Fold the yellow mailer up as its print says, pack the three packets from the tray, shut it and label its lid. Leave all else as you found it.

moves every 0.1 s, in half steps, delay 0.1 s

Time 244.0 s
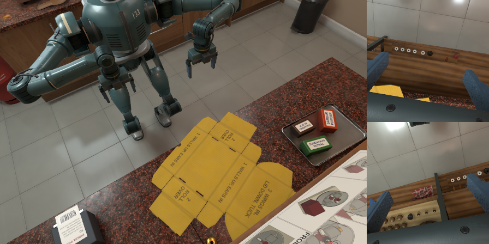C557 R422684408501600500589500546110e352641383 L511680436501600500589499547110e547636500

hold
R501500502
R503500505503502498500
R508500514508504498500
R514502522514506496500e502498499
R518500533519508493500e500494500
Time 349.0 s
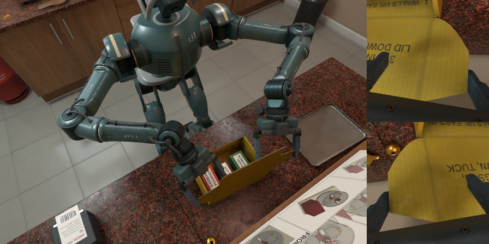C557 R512666297549571449572500570110e412635342 L566668324506571430600500508110e599632428

R494498536499498498472 L475498527498502501473
R500498535 L473498521e504492510
R500504523500496500475 L486504516500504500478
R498504515 L492504514
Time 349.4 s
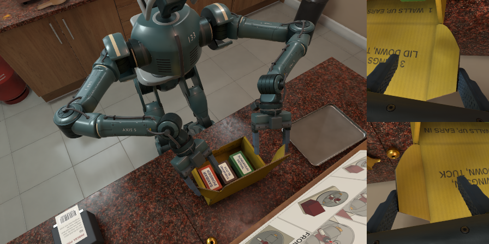C557 R510666303549570448572500569079e409634342 L562667329506570429600500508079e600631430

R498502515503500501479 L491502512501500502479
R499500514502502499500 L490500511501498502500
R501500513500506500480 L489500509500492500480
R502500511500512500500 L490500506500488500500
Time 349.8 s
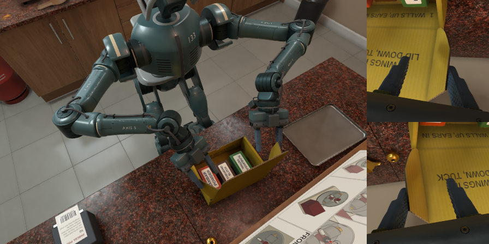C557 R509666306548571448573500568050e409634343 L561668331506571430600500509050e601631431

R506500510500518500480 L489500502500482500480
R507500507498524501500 L490500499500474500500
R505500504500530500481 L493500500500468500481
R501498502500536500500 L499500498500464500500
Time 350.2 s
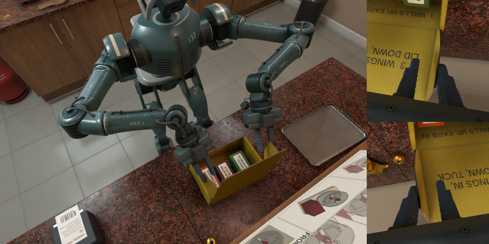C557 R510666307540571441583500556022e413633342 L559668332518571431597500525022e599630427

R500498500500530500500 L502500499500472500500
L503500501500486500500
R500500500500504500500
L500500500
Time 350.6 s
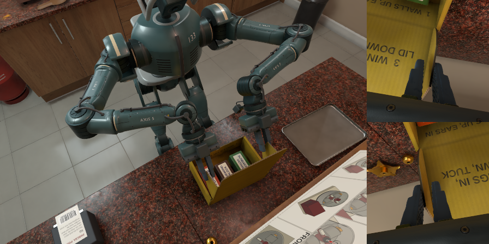C557 R510666307529571436591500541013e419632341 L560668332529570435591500541013e595629422

R500500500500500500487 L500500500500500500486
hold
hold
L497500499
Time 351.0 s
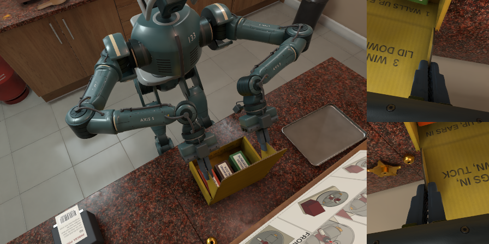C557 R510666307529571435591500541003e419632341 L560668332529570435591500541003e595629422

hold
hold
R500502504497498499500 L495502503497500499500
R498506513493500497500e496500500 L492506510493500497500
R491516524486502492500e487504501 L488516522485498495500
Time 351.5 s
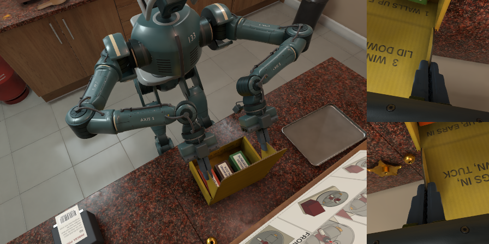C557 R510666307529570435591500540002e419632341 L560668332530570435591499542002e595629422

R485528537478504488500 L482530535476496491500
R482540544474504485500 L480542543472496489500e509526506
R482550544474504485500 L481552542471496492500
R485558537472502485500 L484560536471498492500
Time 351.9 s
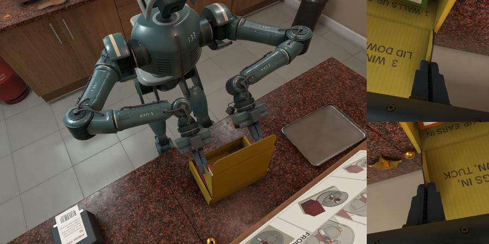C557 R507670314532554422593499538003e416636341 L557672338537554424590500544003e597633423

R488564531472500485500 L488566531470500490500
R490566522475498487500 L493566523473500491500
R495564515478498488500e508552502 L495564515475500494500e489554490
R496550509485500491500 L496550509482500497500
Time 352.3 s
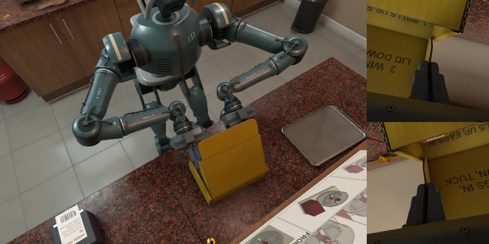C557 R503682321537527411593497538003e417650341 L553683345542527413590502544003e595647421

R499530503 L500530504
R502514499501498502500 L503514501502502503500
hold
L502508499
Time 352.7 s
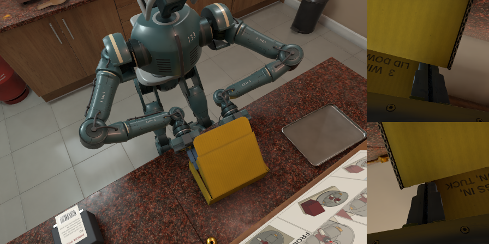C557 R503686322538520410592496538002e418653341 L553688346542520412590503544003e595650420

R502502499500500500500
hold
hold
hold
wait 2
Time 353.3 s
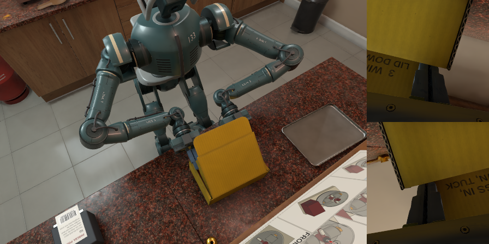C557 R503686322538520410592496538002e418653341 L553688346542520412590503544002e595650420

hold
R500500500
R500500500500500500516
hold
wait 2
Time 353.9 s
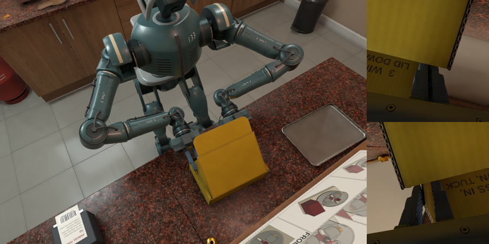C557 R503686322538519410592496538018e418653341 L553688346542520412590503544002e595650420

R500502500
R491498520505500504500
R483494541508498505504
R479492546515496509500
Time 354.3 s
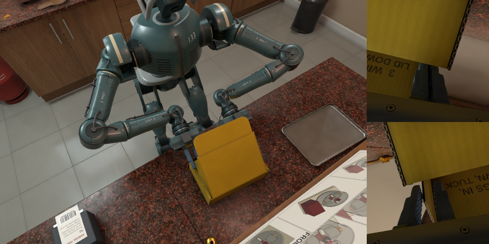C557 R502686325538522410592496538019e418653341 L553688346542520412590503544002e595650420

R475492536521494520507e476472499
R460488511516486526500e443450507
R445484487505480527507
R444474474499478529500
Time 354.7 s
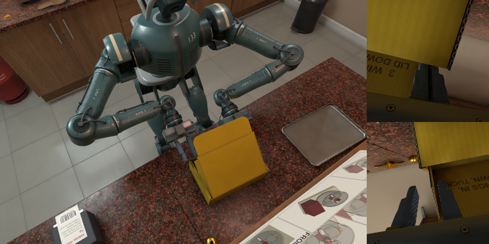C557 R495683331540538417589505545033e411647342 L553688346542520412590504544002e595650420

R458460474498476527507
R480442482498476527500
R494428490498476527508e460436527
R502420492496476528500
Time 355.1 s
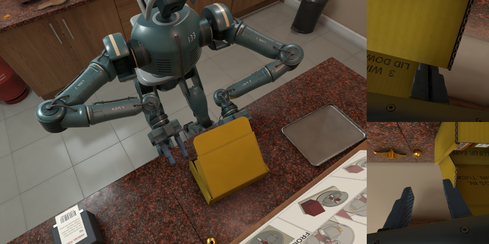C557 R487673326546545424576523560048e392636349 L553688346542521412590504544002e595650420

R502422492496476528507
R503422493499476529500
R504422495499476529507
R515430498498476527500
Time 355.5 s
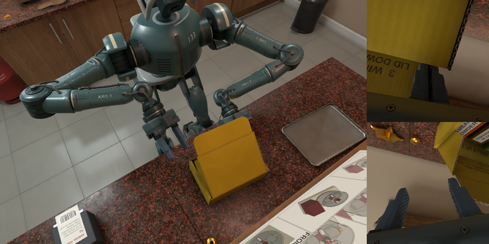C557 R488653325549555433555540573066e386621355 L553688346542521412590504544002e595649420

R528444499498476527508e525450503
R546466502497476530500
R561482507497476530507
R572494510498476527500
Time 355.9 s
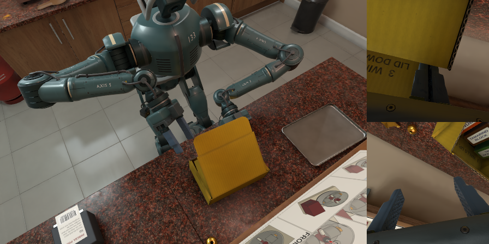C557 R495645326548563439534550580078e392613354 L553688346542521412590503544002e595649420

R577498511498476527508
R580502512498476527500e591468488
R581502514498476527507e593470495
R580502512498476527500e595478498
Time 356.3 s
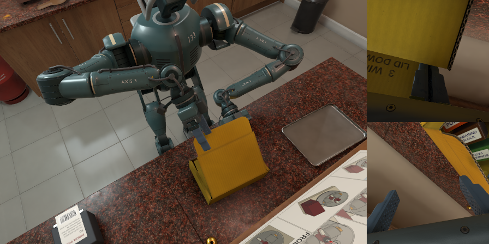C557 R512644328544572447509555583093e411606351 L553688346542521412590503544002e595649420

R580502512498476527507e597484501
R582500511498476527500e597490506
R579500510497476525506e599494512
R572506514497478525500
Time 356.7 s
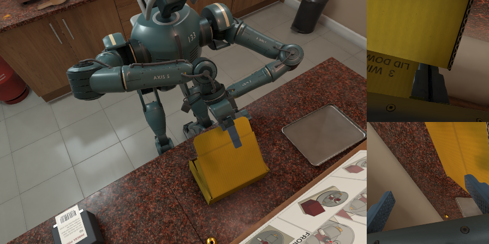C557 R531644331536581454479555581110e437601352 L553688346542521412590503544002e595649420

R561512519499480524500
R531526528502488515500
R500538535506496506500
R489530523
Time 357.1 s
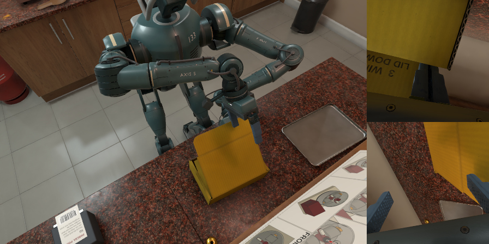C557 R539648336530586458464551578110e448603354 L553688346542521412590504544002e595650420

hold
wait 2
L500500500500500500500
hold
hold
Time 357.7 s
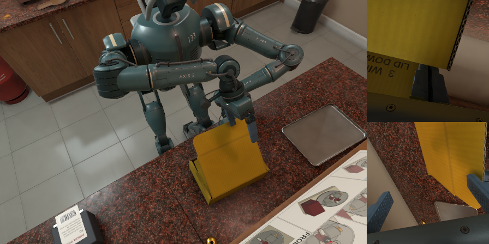C557 R538650338530586459465550579110e447603353 L553688346542520412590503544002e595650420

hold
L502500499500500500516
hold
hold
hold
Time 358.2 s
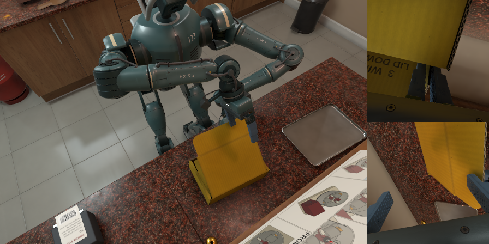C557 R538650338530586459465550579110e447603353 L553688346542520412590503544017e595650420

R499504503 L495500508501500502500
R497510507 L486496530505502504500
R494520513 L480494548509502504504
R493530519 L484492550521506504500e511476514
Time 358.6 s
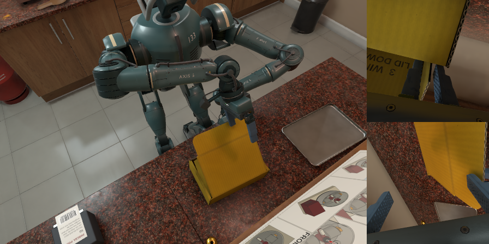C557 R538652339530586459465550579110e447604353 L551687351541523412590504543018e596650422

R491538520503500501500 L500490542531510509504e527460540
R491540520 L537488534528514518500e551456595
R491542520502500503500e498508497 L566492527522518524500e563458644
R493542519502498503500e501512494 L576492521521520527500
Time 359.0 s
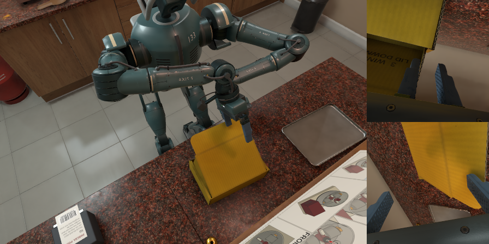C557 R536658343530587460465549580110e446605352 L553685358533541415593503538024e602643432

R493542519503498501500e502514492 L571490508521518527504
R493544516503500501500e503514493 L556490480520518528500
R494544513504500502500 L541492452520520528500
R495544510504500502500 L527494429520520528500
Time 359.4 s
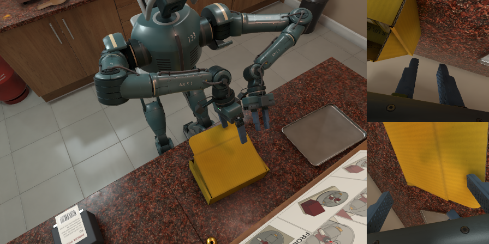C557 R534668346529588462464547580109e447608351 L568684359512559420595517526028e609636459

R495544510 L521494419520518528504
R497544507503500501500 L520494417518518526500e490490438
R499542506 L520494417518518526500e488520427
R499540503503500501500 L520498417521518527500
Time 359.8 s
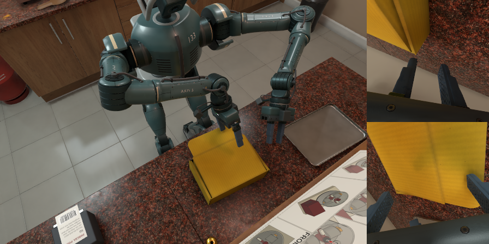C557 R533677348528589463463545581109e448612349 L573682343488569429593533517032e607631451

R500540500 L516500420521520527504
R501540494 L505502424518520526500
R504536491 L490508431518518526500
R504524491 L471518441520518528500
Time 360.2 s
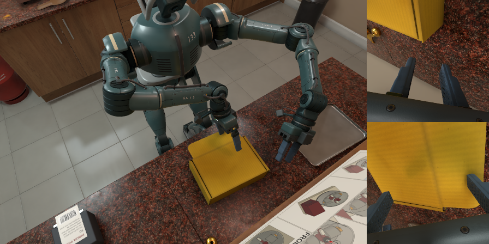C557 R533686348528589465463544582110e449616348 L576682326464575444587549510036e601638431

L452528449520518528504
R501504497 L443536460517516525500
L438544468514514519500
L442558475
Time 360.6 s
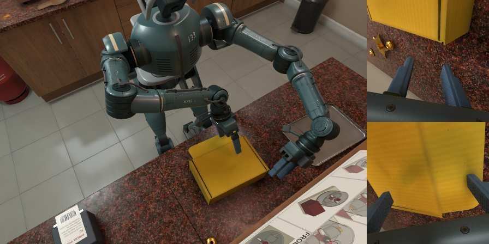C557 R534688348527590465463543582110e450618347 L566688315442572461576565507040e587645410

R502504496 L449562482502500503500
R504510491 L464546499
R506516487 L476526510e519506512
R507520484 L492512510
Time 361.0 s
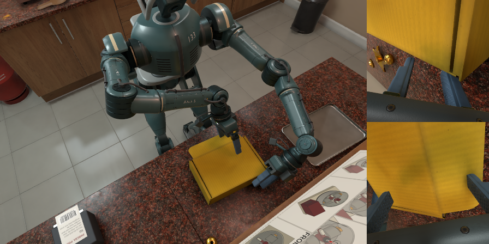C557 R534689347527590465463543582110e450618347 L555699312438570466573568507040e579652404

R506518487500500500500
R497510507508500505500
R488504526517500508500e498496501
R483502537520500509500e496496500
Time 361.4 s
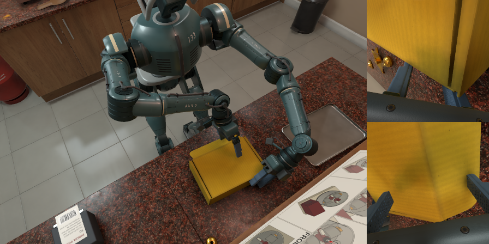C557 R534692348525592470462538584109e451620347 L554700312438570465573568507040e581652406

R484498536516500507500
R490498522509500504500
hold
hold
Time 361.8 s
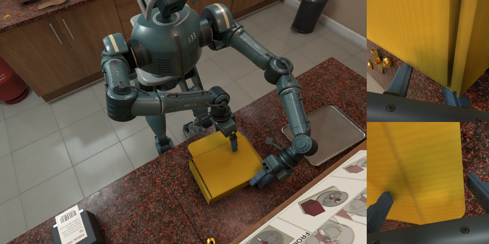C557 R531692353521596479460528588110e450620347 L554700313438570465573568507040e581652406

hold
R501496494509500504500 L498500504
R504490488516500507500 L497500507
R507488484503500501500 L497500507
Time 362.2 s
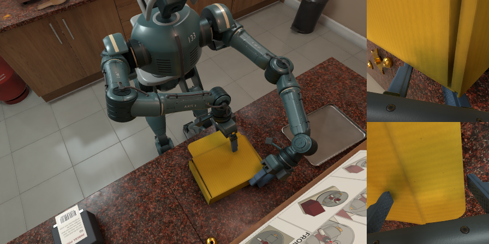C557 R531691353519597483460523589110e450621347 L554700313438570465573568507040e582652406

R507490484484500493500
R511488477477500489500
R513488468477500489500
R517488459484502493500
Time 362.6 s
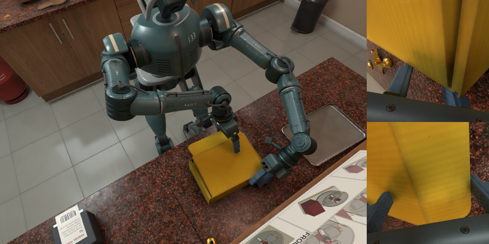C557 R533689350523594475460532586110e450619347 L554700313438570465573568508040e583652407

R518488453492502498489
R519486458494500499500
R514486466493500497490e502492503
R511490472492500495490
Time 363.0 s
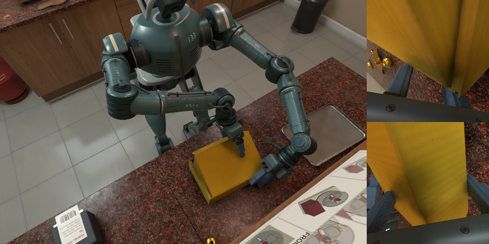C557 R537685342525592469462539584099e451618348 L554700313438570465573568508040e583652407

R510488475491500496488
R507492484493500497500
R502498492
hold
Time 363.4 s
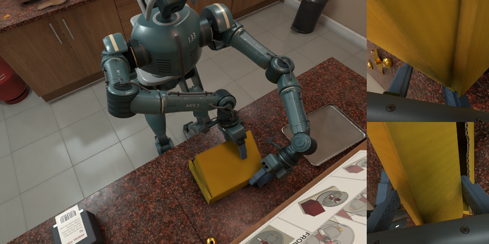C557 R538684339527590466462543582088e451618348 L554700313438570465573568508040e583652407

hold
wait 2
R500500500500500500500 L500500500500500500500
hold
hold
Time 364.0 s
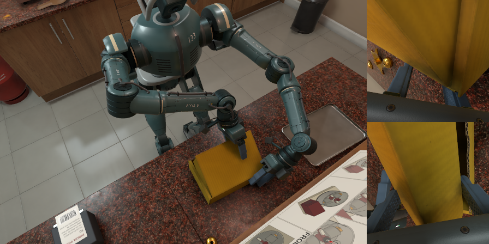C557 R538684339527590466462543582088e451618348 L554700313438570465573568508040e583652407

hold
hold
R501500494
R502500492497502499500 L499502503500502500500
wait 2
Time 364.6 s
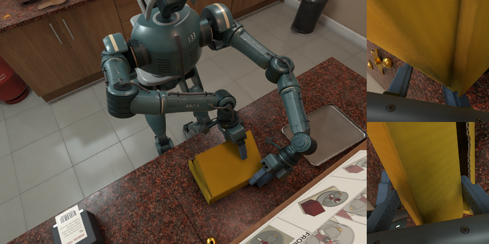C557 R538684338527590466462543582088e451618348 L554700313438570465573568507040e583652407

hold
R497506499510500505491
R494510501523498511500
R494514501530498514500
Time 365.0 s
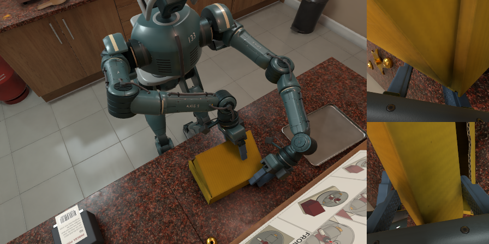C557 R538684338526591468462540583086e451618348 L554700314438570465573568507040e583652407

R493524507534500517505 L500502500
R494524509537502517500
R494518509535502518518
R495516510531500521500
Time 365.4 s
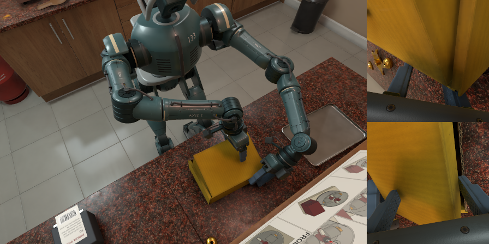C557 R537686339517598488459518589089e454624347 L553700314438570465573568507040e582652407

R495518510528500523511
R496520512526500526500
R495522510523498526500
R496516509515498517500
